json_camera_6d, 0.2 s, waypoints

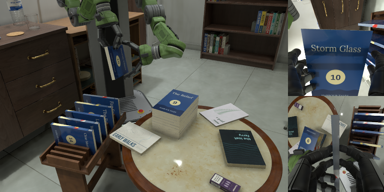R -137 -215 1035, 21 96 20, -96 16 24, 8, tips 18 -11 146, 18 12 146, -18 12 146, -18 -11 146. L -102 -170 1103, -96 16 25, 21 96 20, 126, tips 18 83 141, 18 -83 141, -18 -83 141, -18 83 141. Base. Camera 1150, -4 -87 -49
{"right": {"position": [-0.137, -0.215, 1.035], "rotation": [-0.200, 0.248, -0.948, -0.956, 0.162, 0.244], "gripper": 0.008, "thumb": [0.018, -0.011, 0.146], "index": [0.018, 0.012, 0.146], "middle": [-0.018, 0.012, 0.146], "ring": [-0.018, -0.011, 0.146]}, "left": {"position": [-0.102, -0.170, 1.103], "rotation": [0.205, -0.246, 0.947, 0.210, 0.956, 0.203], "gripper": 0.126, "thumb": [0.018, 0.083, 0.141], "index": [0.018, -0.083, 0.141], "middle": [-0.018, -0.083, 0.141], "ring": [-0.018, 0.083, 0.141]}, "base": [0.000, 0.000, 0.000]}

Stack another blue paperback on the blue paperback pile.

{"right": {"position": [-0.136, -0.215, 1.035], "rotation": [-0.200, 0.248, -0.948, -0.956, 0.163, 0.244], "gripper": 0.000, "thumb": [0.018, 0.012, 0.133], "index": [0.018, -0.021, 0.126], "middle": [-0.018, -0.022, 0.126], "ring": [-0.018, 0.021, 0.127]}, "left": {"position": [-0.106, -0.169, 1.105], "rotation": [0.194, -0.243, 0.950, 0.213, 0.956, 0.201], "gripper": 0.126, "thumb": [0.018, 0.073, 0.146], "index": [0.018, -0.072, 0.146], "middle": [-0.018, -0.075, 0.146], "ring": [-0.018, 0.074, 0.146]}, "base": [0.000, 0.000, 0.000]}
